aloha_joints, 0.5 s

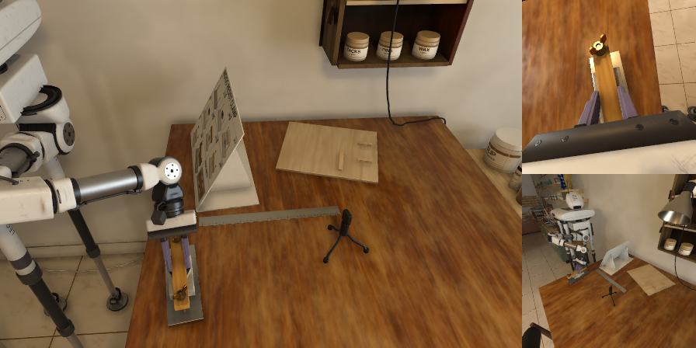R joints 91 105 -98 133 -114 92 124, 579 -281 876, 10 -56 -82, -99 -17 -1, 31. Torso joints 586. Base. Camera 742 -835 1616, 4 76 -65, 100 -5 0
[1.592, 1.841, -1.715, 2.318, -1.986, 1.608, 2.164, 0.28, 0.586, 0.000, 0.000, 0.000]

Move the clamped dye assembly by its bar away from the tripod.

[1.599, 1.852, -1.695, 2.319, -1.965, 1.613, 2.154, 0.39, 0.586, 0.000, 0.000, 0.000]
